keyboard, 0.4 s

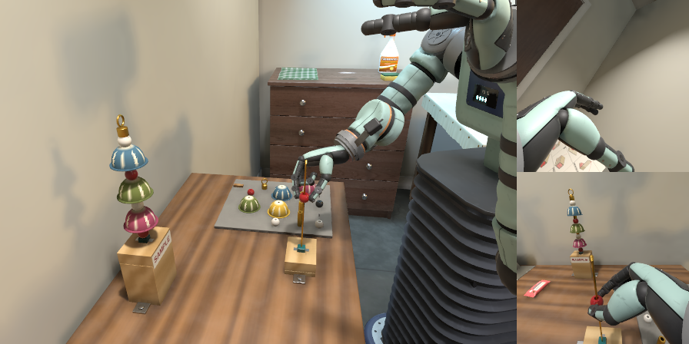R 84 324 548, -31 67 -67, -91 0 41, 6, tips 13 27 104, 13 54 105, 6 37 56. L 98 8 305, -98 -1 20, 19 34 92, 81, tips 13 10 103, 18 -89 104, 3 -90 105. Base. Camera 483, -1 45 89, 100 1 0

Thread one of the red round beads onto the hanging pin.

R> f79 x6
